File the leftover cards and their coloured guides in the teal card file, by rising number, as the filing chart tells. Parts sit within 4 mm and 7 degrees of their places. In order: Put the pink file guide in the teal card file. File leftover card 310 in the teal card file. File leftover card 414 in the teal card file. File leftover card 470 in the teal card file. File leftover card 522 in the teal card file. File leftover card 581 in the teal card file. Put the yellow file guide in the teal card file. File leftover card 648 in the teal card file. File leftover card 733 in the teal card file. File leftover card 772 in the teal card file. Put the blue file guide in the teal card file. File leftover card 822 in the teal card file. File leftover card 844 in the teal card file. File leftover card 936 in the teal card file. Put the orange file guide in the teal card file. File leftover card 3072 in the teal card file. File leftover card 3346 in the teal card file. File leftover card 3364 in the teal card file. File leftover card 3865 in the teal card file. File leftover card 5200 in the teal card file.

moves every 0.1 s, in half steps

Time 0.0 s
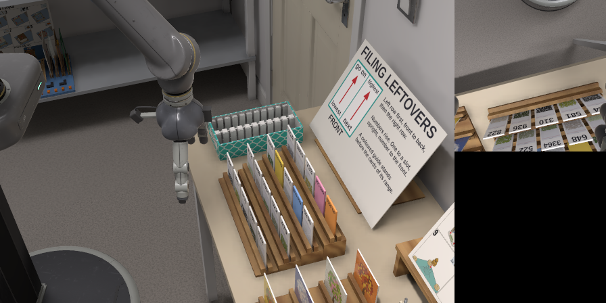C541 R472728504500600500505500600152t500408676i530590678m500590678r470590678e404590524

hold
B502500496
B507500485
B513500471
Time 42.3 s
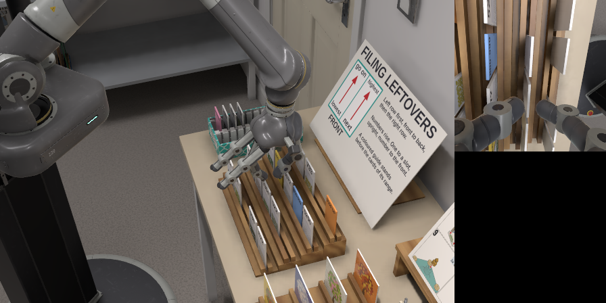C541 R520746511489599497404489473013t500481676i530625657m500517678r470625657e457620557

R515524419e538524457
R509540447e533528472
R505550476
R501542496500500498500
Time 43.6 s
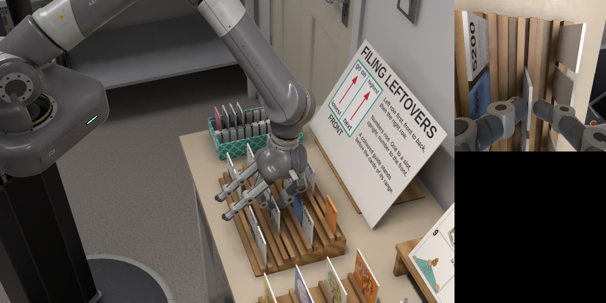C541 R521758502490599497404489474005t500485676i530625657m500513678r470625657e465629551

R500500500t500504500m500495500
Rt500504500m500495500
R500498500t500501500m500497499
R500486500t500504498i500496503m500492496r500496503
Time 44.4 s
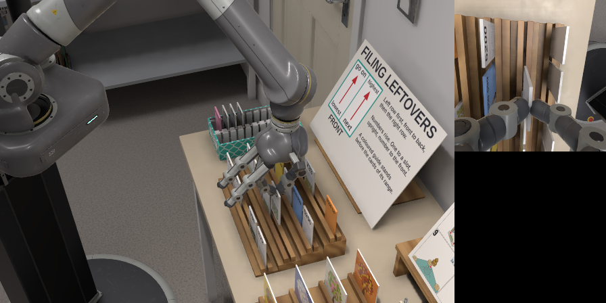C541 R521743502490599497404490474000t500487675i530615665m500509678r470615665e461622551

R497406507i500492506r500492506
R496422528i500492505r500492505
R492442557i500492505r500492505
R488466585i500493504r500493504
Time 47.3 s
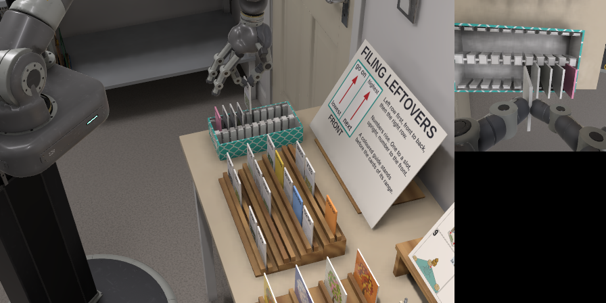C541 R507743601490599497404490474000t500487675i530595676m500509678r470595676e428627592

R500540498
R500528500
R499518504
R498514509
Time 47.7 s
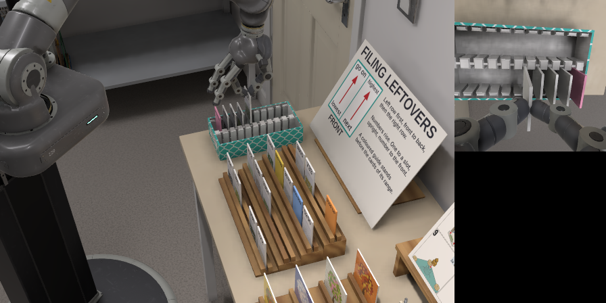C541 R507751602490599497404490474000t500487675i530595676m500509678r470595676e429632594

R497518507
R500524500
R503534495500500502500
R503542495501500504500
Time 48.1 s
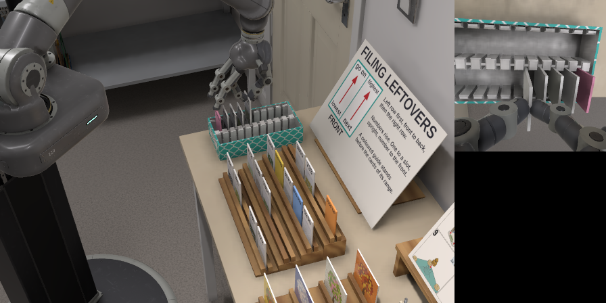C541 R507756602490599497404489474000t500487675i530595676m500509678r470595676e431635595

R502538500
R502526500500500500500
R500512498
R500504500500500500500
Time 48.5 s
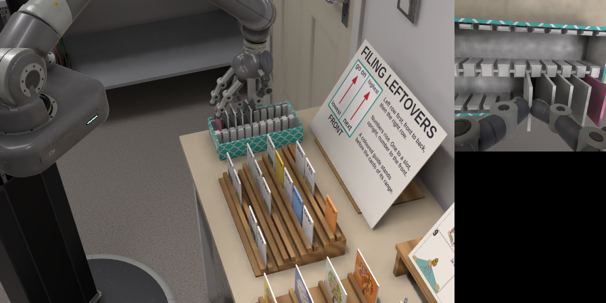C541 R508762602488599497404488474000t500487675i530595676m500509678r470595676e434639595

R500500500
hold
hold
Rt500507497m500490496
R502498500t500502499m500497499
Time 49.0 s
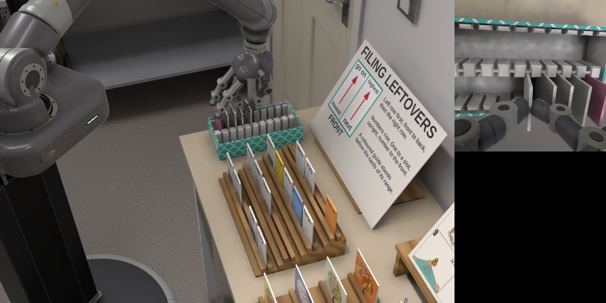C541 R508762602488599497404488474000t500487675i530595676m500509678r470595676e434639595

R502496502t500499500m500501500
R502490502t500498500m500502500
R502476500t500496500m500502499
R501460494t500495500m500503499
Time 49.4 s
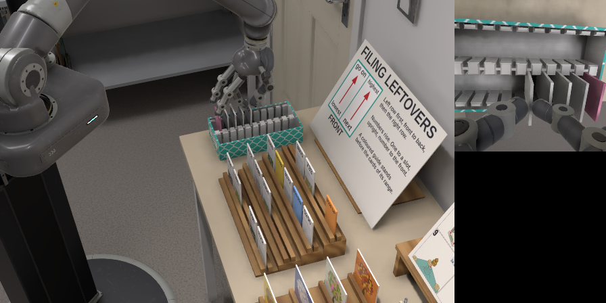C541 R508759602488599497404488474005t500484675i530595676m500512678r470595676e433638595

R496444474i500514493m500505500r500514493
R491436451i500520489r500520489
R490446426i500520488r500520488
R491464410i500515489r500515489
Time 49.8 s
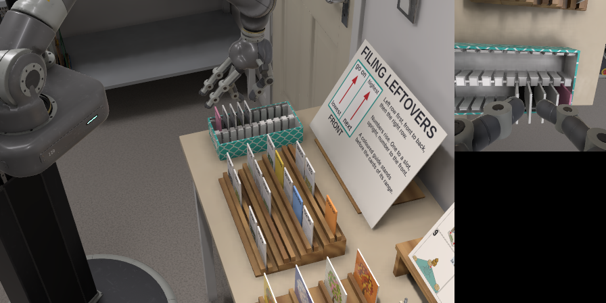C541 R506747589489599497404488474012t500481676i530615665m500517678r470615665e431627590

R489478402i500510492r500510492
R489486400i500507494r500507494
R489492400
R488496398500500500500
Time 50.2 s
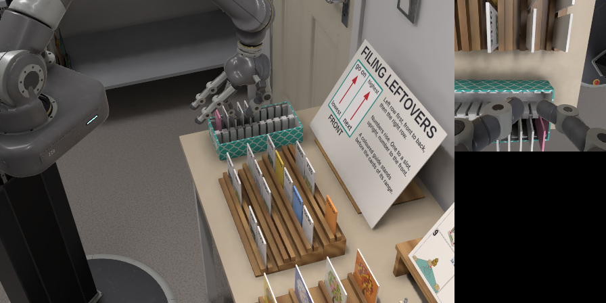C541 R504744567489599497404488473013t500481676i530624658m500517678r470624658e432618583

R489500400i500501499r500501499
R489504400500500498500i500501499r500501499
R487510401
R487518403
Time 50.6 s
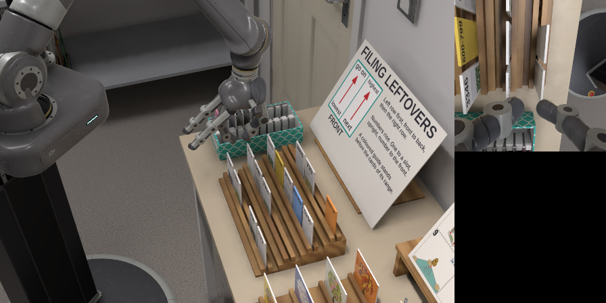C541 R501746545490599498404490473013t500481675i530624657m500517678r470624657e437613574

R491532410
R491546422
R493556448
R496556474
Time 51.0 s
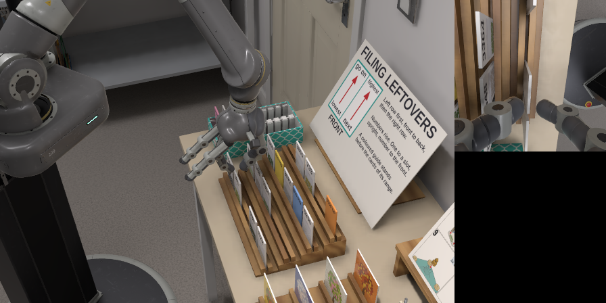C541 R499757530489599498404489473013t500481675i530625657m500517678r470625657e446616568

R498542490
R500526498
R500512500
hold
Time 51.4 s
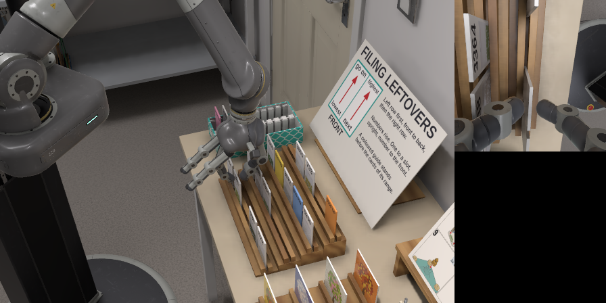C541 R499762530490599497404489473013t500481675i530625657m500517678r470625657e450621568

hold
R498500500t500503500m500496500
R498502500t500504500m500495500
Rm500495500
R500502500t500504500m500495500
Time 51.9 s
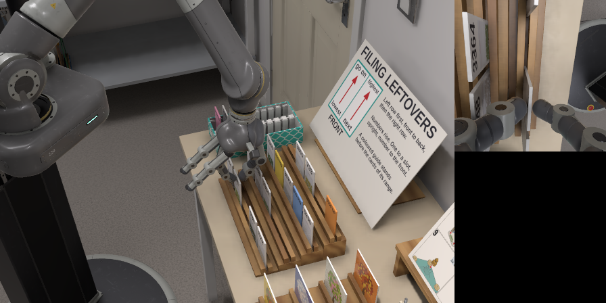C541 R499762530490599497404489473005t500484675i530625657m500512678r470625657e450621568

R500500500500498500500t500504500m500495500
R500498500t500504500m500495500
R500486500t500501499m500497498
R500470500t500504498i500496504m500491496r500496504
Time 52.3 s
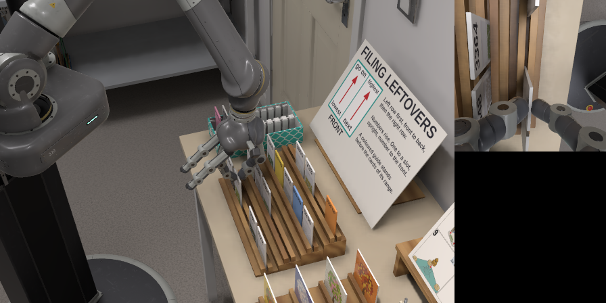C541 R499760530490599497404489473001t500486676i530625657m500510678r470625657e449620568

R498444498t500508496i500493506m500486493r500493506
R498422498i500493506r500493506
R500408500t500509497i500492506m500486494r500492506
R501406506i500492506r500492506
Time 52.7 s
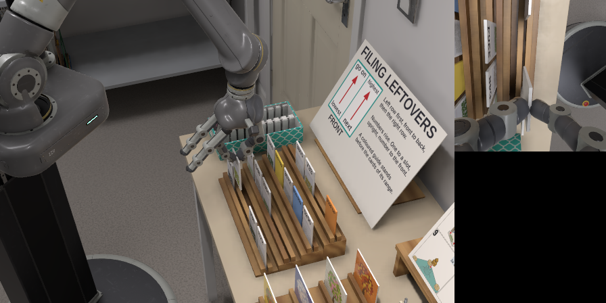C541 R499742530491600497404490473000t500487675i530616664m500509678r470616664e441610567

R505420525i500492506r500492506
R509440551i500492505r500492505e461484519
R514464577t500508496i500492505r500492505
R517484597i500493504r500493504
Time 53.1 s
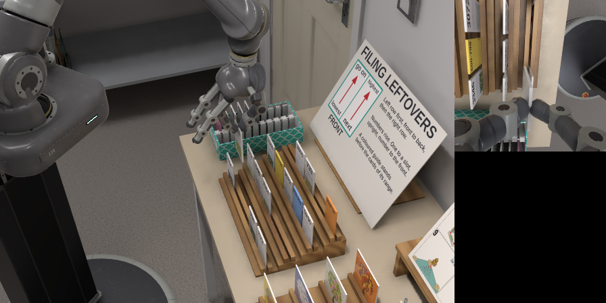C541 R502730543490599497404490473000t500487675i530606671m500509678r470606671e432605570

R518498604i500492504r500492504
R518504604500500500500
R518508603i500494503r500494503
R518508603i500494502r500494502
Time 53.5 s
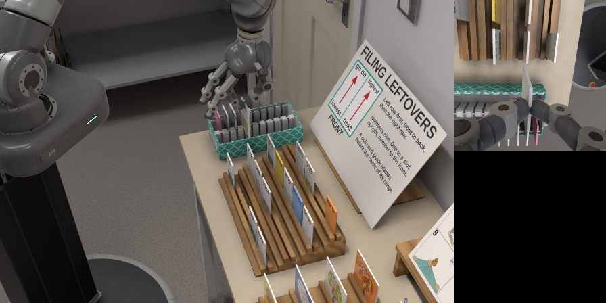C541 R506731566490599497404489473000t500487675i530598675m500509678r470598675e429611579

R518510603
R518510603
R518508601
R517508599
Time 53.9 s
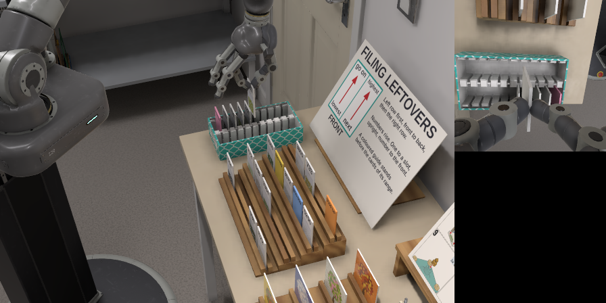C541 R510733589490599496404489473000t500487675i530594676m500509678r470594676e429619586

R515512587
R513514569
R507516543
R502514520
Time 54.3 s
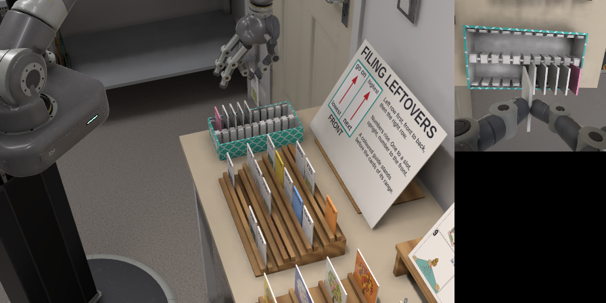C541 R512737602490599496404489473000t500487675i530594676m500509678r470594676e430627591

R501508506
hold
hold
R500500500
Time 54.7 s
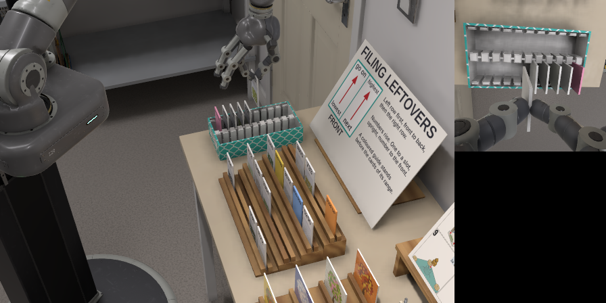C541 R512737603490599497404489473000t500487675i530594676m500509678r470594676e431627591

R500502500
R500514498500502500500
R501528496498502502500
R502542498
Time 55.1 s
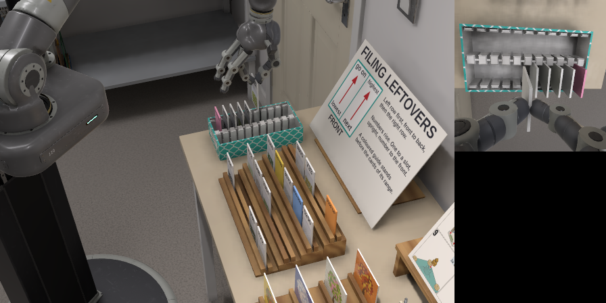C541 R513742602489599496404488474000t500487675i530594676m500509678r470594676e432630591

R502548498
R498540498
R498528500
R499518504
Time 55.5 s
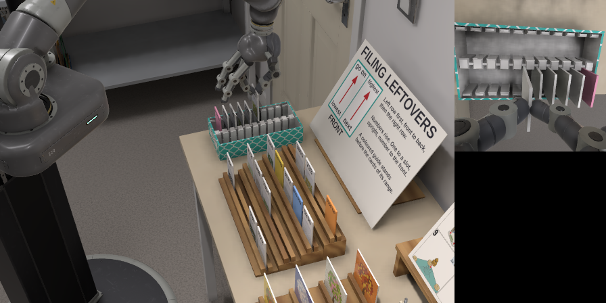C541 R513750603489599496404488474000t500487675i530594676m500509678r470594676e434634593

R497514507
R499516504
R500524500
R503536497500500502500
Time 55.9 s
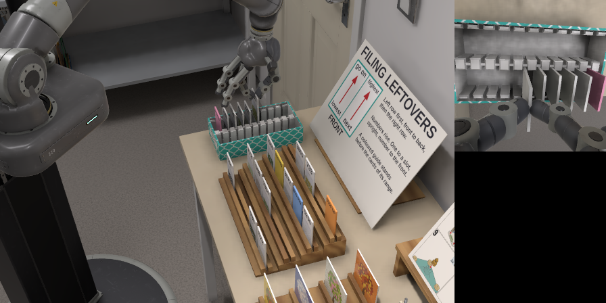C541 R513755603489599496404488474000t500487675i530594676m500509678r470594676e435637594

R503544497
R502538500500500502500
R500526500
R500512500500500500500
